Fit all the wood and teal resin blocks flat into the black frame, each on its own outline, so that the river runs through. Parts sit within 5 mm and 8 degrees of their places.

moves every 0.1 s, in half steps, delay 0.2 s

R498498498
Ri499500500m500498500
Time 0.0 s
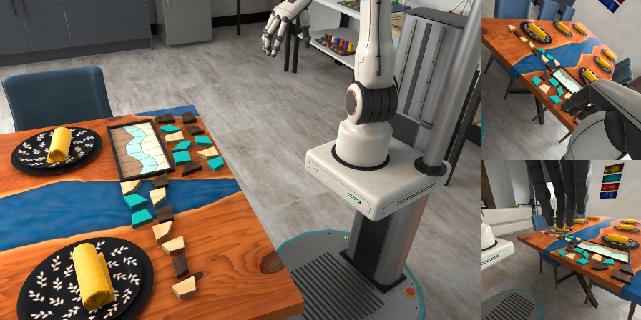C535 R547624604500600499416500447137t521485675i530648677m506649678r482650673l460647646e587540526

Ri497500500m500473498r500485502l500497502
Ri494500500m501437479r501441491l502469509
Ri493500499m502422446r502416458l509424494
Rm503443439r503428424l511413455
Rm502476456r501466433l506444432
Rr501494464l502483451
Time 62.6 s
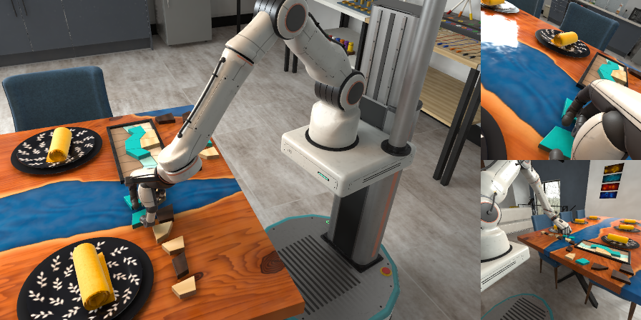C535 R430695458478597487449500586027t524533655i523600657m509561606r486557594l470556584e524561484

hold
hold
R499498504
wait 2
R502498500
R502500502
R501504504
R499510504
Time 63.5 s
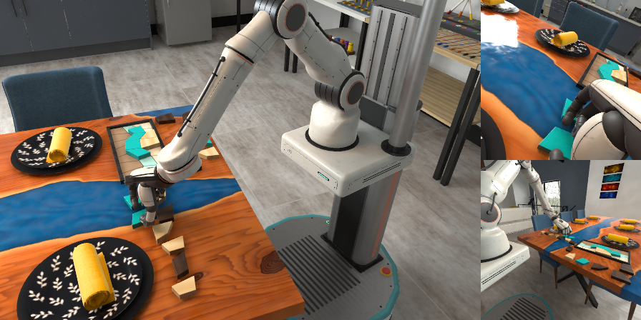C535 R430695458478597487449500586027t524533655i523600657m509561606r486557594l470556584e524561485

R500512502
R502510502
R502504502
hold
hold
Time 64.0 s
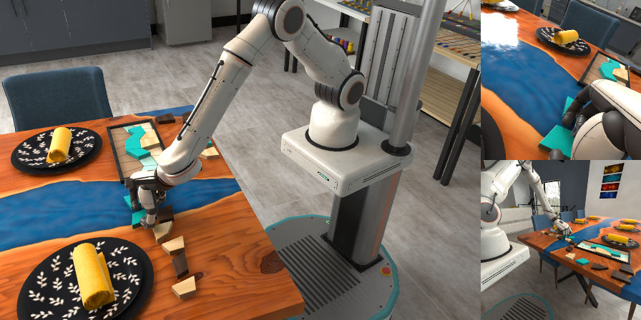C535 R430698459478597487449500586027t524533655i523600657m509561606r486557594l470556584e523563484

Rt500507500i501495500
Ri501494500
hold
Rt500499499i500498499
Rt500502498i500495497m500500498r500500499l500500499
Rt500505498i501493497m500499495r500500496l501500496
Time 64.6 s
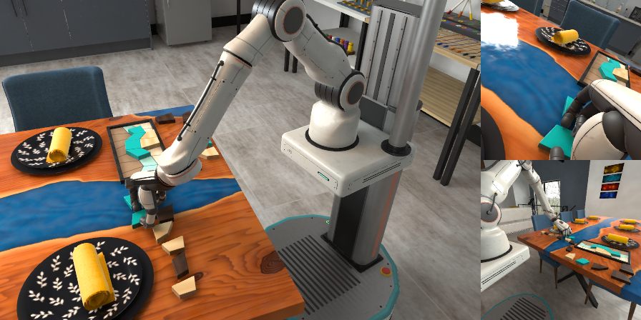C535 R430698459478597487449500586021t524536655i524597658m509561606r486557594l470556584e523563484

Rt500508498i501492497
R502492500t501508498m500500495r500500496l501501496
R502484500t501509497m500500495r500500496l501501496
R502474502r500501496
R501468506500496500500m500500496r500501496l500501497
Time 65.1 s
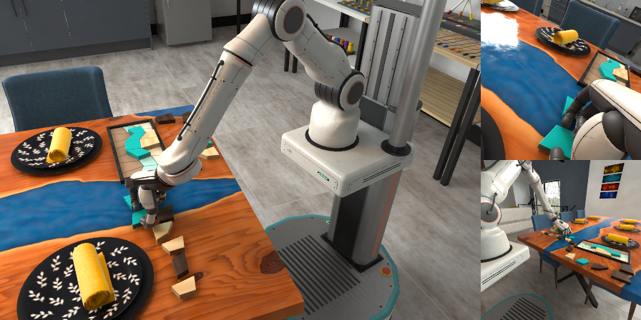C535 R430696459478597487449500586022t524536655i524596657m509561598r486557587l470557578e524562484

R498466518500488502500m500500496r500501496l500501497
R494472536500474500500
R492480562500458498500m500500496r499501496l500501497
R489486584501444496500
R487490602501434494500m500501497r499502498l500501498
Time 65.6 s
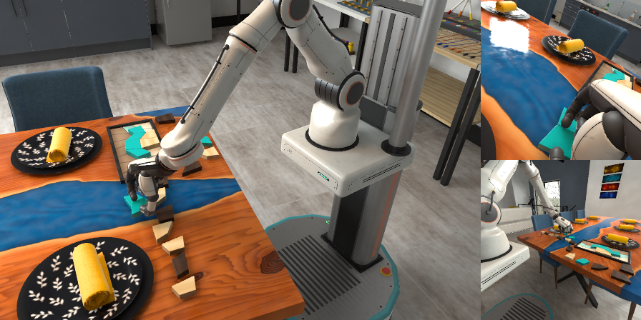C535 R429690466481597483433500575022t524536655i524596657m509561593r486558583l470558575e528554493

R485492611502432492500
R486494616499436494500m500502499r500502499
R489496614495442497500
R491498613494446499500m500502499r500502499
R487498612493446503500
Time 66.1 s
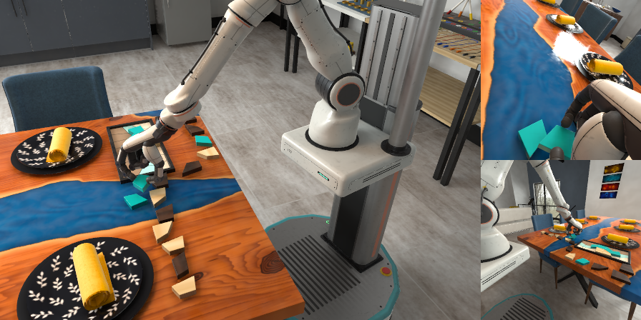C535 R426689494500597476403505523023t524536655i524596657m509563590r486560580l469559573e528548516

R483498611494438507500
R484500607498434508500
R488502598498436508500
R493506578499446506500
R496510554500462502500
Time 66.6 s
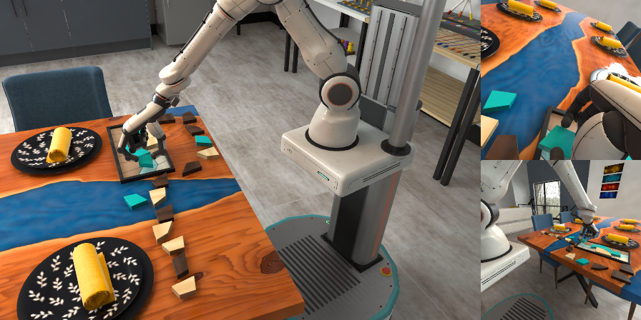C535 R423689524510597476408500461023t524536655i524596657m509564589r486561580l469559573e519556536

R500508529500480500500
R500502510500492500500
R502498502
R500498500500502500500
hold
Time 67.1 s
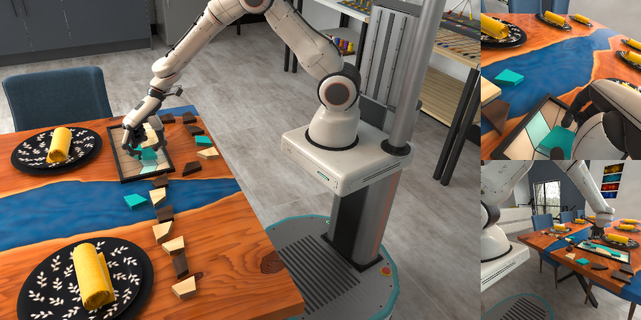C535 R423691530513597478415500448023t524536655i524596657m509564589r486561580l469559573e514562542

R500498498
R501498496
R501500496
R501502496
R502502498
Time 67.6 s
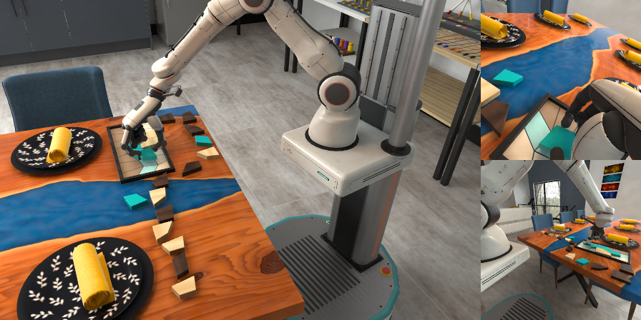C535 R422691529513597478414500449023t524536655i524596657m509564589r486561580l469559573e514562542

R502504500
R502506500
R502508500
R502508500
R502510500
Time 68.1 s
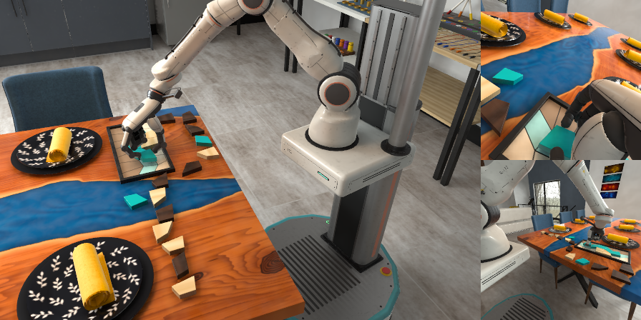C535 R422694529513597478414500449023t524536655i524596657m509564589r486561580l469559573e513563542

R502508500
R502506500
R502504498
R502504498
hold
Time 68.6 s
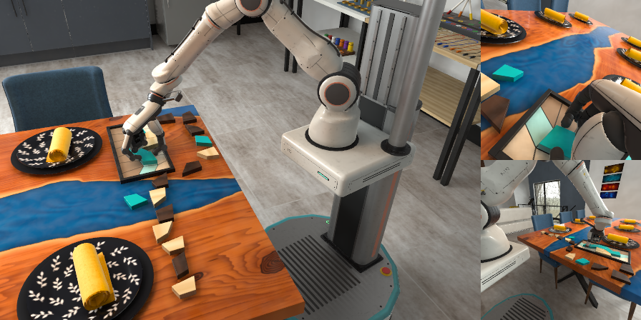C535 R422696529513597478414500449023t524536655i524596657m509564589r486561580l469559573e512565542

hold
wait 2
R502496498
hold
hold
R502498498
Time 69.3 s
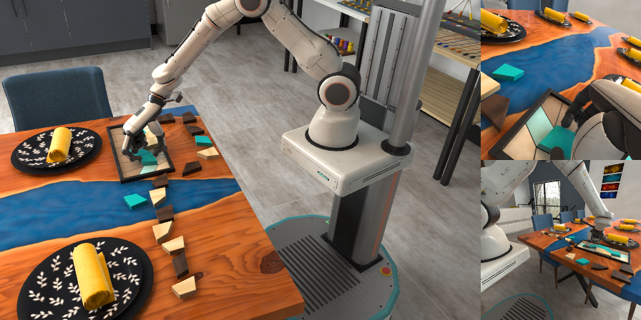C535 R422696529513597478414500449023t524536655i524596657m509564589r486561580l469559573e512565542

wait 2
Rt500505499i501496499
Rt500501500i500499500
Rt500499500i500501500
Rt500498500i500502500
Rt500497500i500503500
Rt499496501i499505500m500499505r500498503l500499502
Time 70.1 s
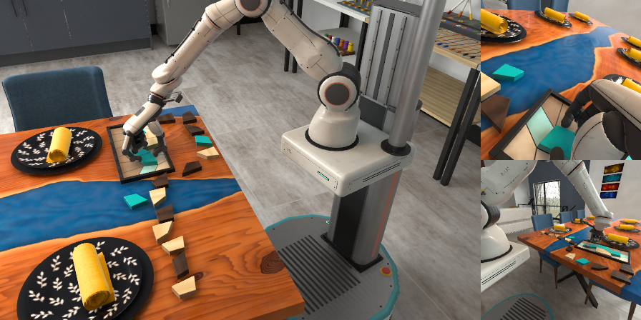C535 R422696529513597478414500449024t524535655i524596657m509564589r486561580l469559573e512565542

Rm500498510r500499505l500499505
Rm500497511r500496507l500498504
Rm500499510r500498508l501498508
Rm500500506r500499507
R502494498m500501504r500500506l501499505
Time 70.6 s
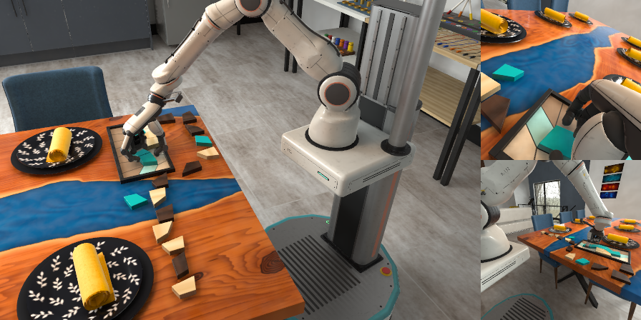C535 R422696529513597478414500449029t523531656i523602657m509561599r486558586l469557577e512565542

R502484498r500500503l501500502
R505478495r500500502l501500502
R509478488m500500501r500500501
R519482469500502500500
R530488449500504500500
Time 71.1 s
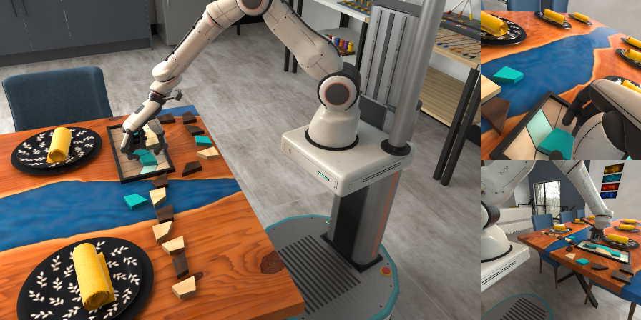C535 R423693528513597478414500449030t523531656i523602657m509562605r486557593l470556584e514562541

R539492429500504502500
R546498416500504502500l500499500
R548504414500504500500
R544506422500504500500
R537510437
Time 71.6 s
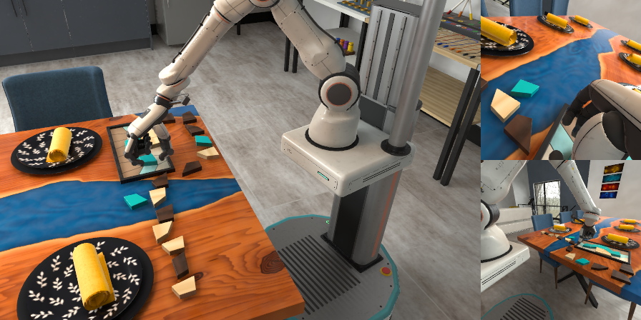C535 R433692509511597477412499453030t523531656i523602657m509562605r486557594l470555584e521554532

R524516458498500498500
R513514478
R506508491
R502500498
hold
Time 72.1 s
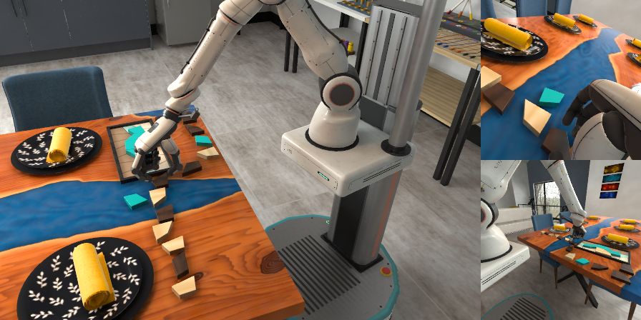C535 R439695499512597477411500454030t523531656i523602657m509562605r486557594l470555584e522553527

hold
hold
R502502502500498500500
R502506502
R502512502
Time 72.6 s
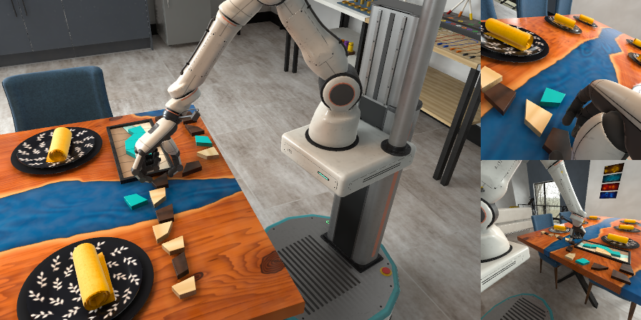C535 R439695499512597477412500453030t523531656i523602657m509562605r486557594l470555584e521553528

R502514500
hold
hold
R502498500
hold
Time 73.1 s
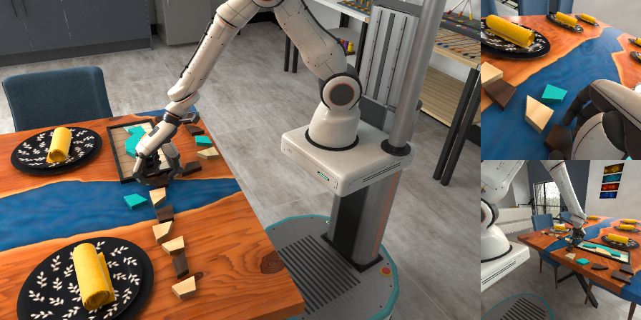C535 R439698499513596477412500453030t523531656i523602657m509562605r486557594l470555584e519555528

hold
hold
Rt501505499i501495500
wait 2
Rt500499500
Rt499500500i500496498m500500499r500500499
Rt500503499i501494497m500500496r500500496l501501497
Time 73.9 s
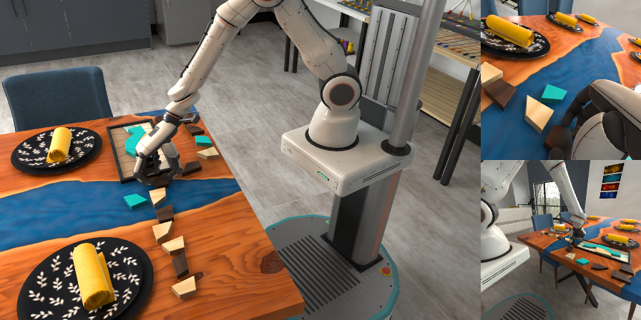C535 R439698499513596477412500453025t524534655i524597657m509562605r486557594l470555584e519555528

Rt500506499i501493497m500499495l501501496
Rm500500495r500500496
R502496500t501509497i501491498m500500495r500500496l501501496
R502492500m500500496r500500496
R500482500m500500496r500501496l501501497
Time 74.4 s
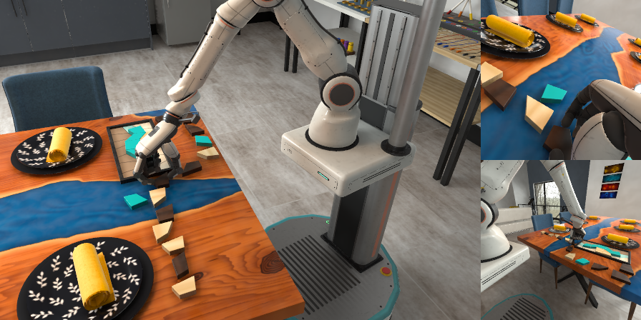C535 R439698499513597477412500453025t523533656i524596656m509562599r486557589l470556580e520554528

R500472500m500500496r500501496l500501497
R499468504502504502500
R496470509500512502500m500500496r499501496l500501497
R483476519500526500500
R470484532500542498500m500501497r499501497l500501497
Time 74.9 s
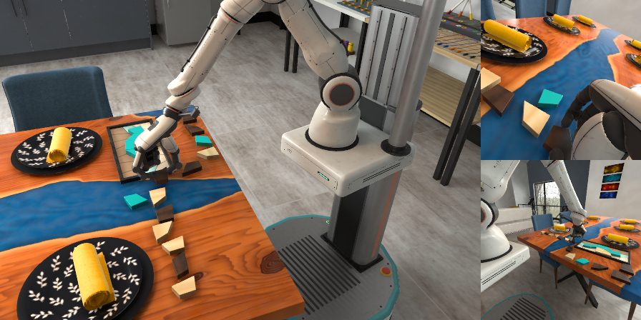C535 R438691500511597477410499457025t524533656i524596657m509562593r486558583l470558575e524551528

R460488542501556496500
R452492549501566494500m500502498r500502498l500501498
R445494553501568496500
R444496555503568497500
R444496555504564499500
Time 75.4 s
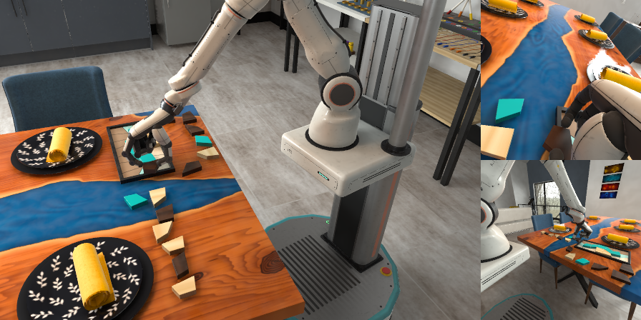C535 R425689511501596473400503507026t524533656i524596657m509564589r486560579l469560572e526550526

R443494551506562501500
R443496553506564501500
R443496553505566503500
R446498549505566505500
R454500541505560507500
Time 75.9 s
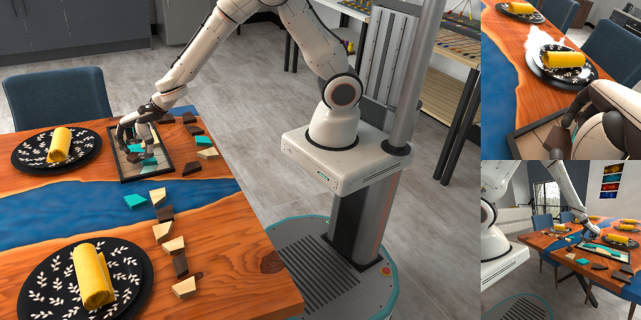C535 R409689526487597479422503563026t524533656i524596657m509564589r486560579l469560572e520554523

R464504531503550505500
R477508521503534503500
R487508511502520500500
R497504505502508500500
hold
